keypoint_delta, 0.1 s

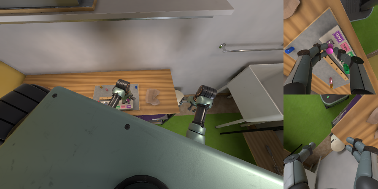R 342 702 234, 0 100 0, -76 0 65, 80, tips 0 -49 146, 12 48 146, -12 48 146. L -116 762 312, 0 100 0, -58 0 -82, 13, tips 0 15 146, 12 -15 147, -12 -15 147. Base. Head 22 64. Camera 865, 0 90 43, 100 0 0

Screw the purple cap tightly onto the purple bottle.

R500500500503500497496500503t500500500i500500500m500500500 L500500500507500511493500490t500499500i500505500m500502500 B500500500 E500500
